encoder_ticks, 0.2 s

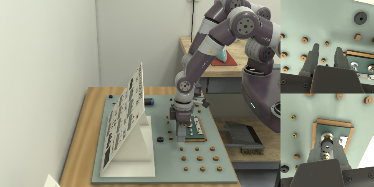R joints -23 20 34 100 0 26 94, 388 -52 71, 0 0 -100, -95 -32 0, 25. L joints -5 22 33 94 -1 30 6, 443 157 79, 1 0 -100, 0 -100 0, 34. Torso joints 704. Base. Camera 603 1220 781, -1 -90 -44, -100 1 0
1789,2274,2430,3189,2043,2345,3121,25,1993,2298,2426,3112,2042,2395,2111,34,704,0,0,2048

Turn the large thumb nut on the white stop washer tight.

1788,2274,2429,3189,2043,2346,3172,15,1993,2298,2426,3112,2042,2394,2111,34,703,0,0,2048
